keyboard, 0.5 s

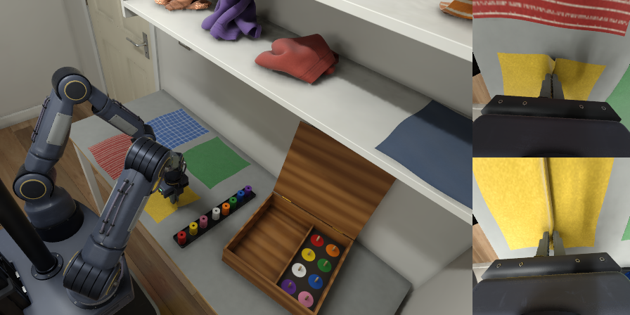R -149 1011 749, 0 100 -1, 73 1 68, 8. L -265 1010 873, 1 100 0, 73 -1 68, 2. Base. Camera 1835, 7 70 71, 99 -10 0

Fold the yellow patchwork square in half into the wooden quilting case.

R> r39 x2 L> r38
